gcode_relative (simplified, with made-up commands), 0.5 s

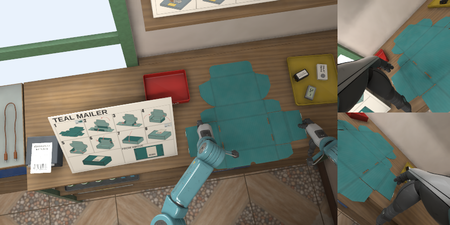R 558 -173 860, -1 0 -100, 100 0 -1, 96, tips 15 -12 123, 21 106 124, 4 106 125. L 604 218 897, -9 0 -100, -100 0 9, 96, tips 15 12 123, 21 -106 124, 4 -106 125. Base. Camera 322 394 2196, 30 -4 -95, -16 -99 0

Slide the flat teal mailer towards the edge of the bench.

T1 G91 G1 X78.1 Y7.2 Z-19.0 A-0.1 B5.5 C0.2 S96.0
T2 G91 G1 X40.6 Y15.6 Z-60.4 A-0.1 B1.8 C0.3 S96.0
